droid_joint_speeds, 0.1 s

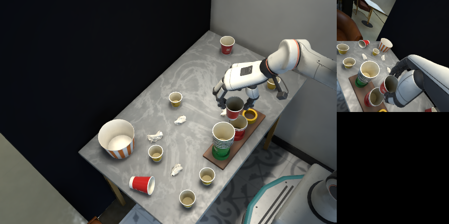R joints 12 -18 119 15 61 -71, 504 17 208, 3 1 -100, 87 49 3, 57, tips 21 26 177, 33 104 178, 9 103 178, -14 58 89, -30 56 80. Torso joints 234. Base. Camera 178 628 1152, 42 -38 -82, -74 -67 -7

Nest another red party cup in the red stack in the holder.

[0.13, -0.13, 0.23, 0.10, -0.02, -0.23, 0.61, 0.000, 0.000, 0.000, 0.000, 0.000, 0.000, 0.000, 0.000, 0.000, 0.000, 0.000, 0.000, 0.000, 0.000, 0.000, 0.001, 0.000, 0.000, 0.00]
